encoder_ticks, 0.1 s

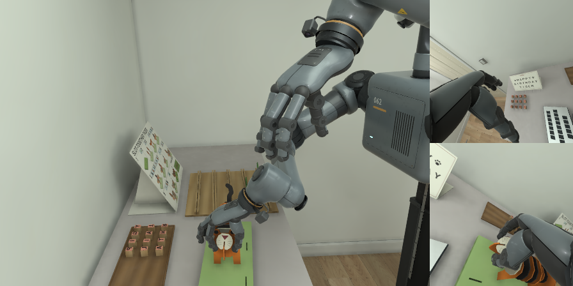R joints 63 12 -71 78 24 -95 98, 611 72 155, 1 -5 -100, 91 -41 3, 55, tips 17 22 123, 26 71 124, 6 115 123, -19 114 119. L joints 99 96 -66 95 -95 91 -135, 539 334 532, 0 0 -100, -91 -42 0, 96, tips 17 13 122, 29 -106 123, 6 -107 125, -18 -107 121. Torso joints 769. Base. Camera 728 788 701, -13 -93 -34, -99 16 -4
2762,2182,1245,2936,2326,965,3159,55,17,22,123,26,71,124,6,115,123,-19,114,119,3177,3135,1300,3128,969,3088,516,96,17,13,122,29,-106,123,6,-107,125,-18,-107,121,769,0,0,2048

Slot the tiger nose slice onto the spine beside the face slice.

2762,2185,1246,2938,2326,965,3157,55,17,22,123,26,71,124,6,115,124,-18,114,119,3177,3135,1300,3128,969,3088,517,96,17,13,122,29,-106,123,6,-107,125,-18,-107,121,769,0,0,2048
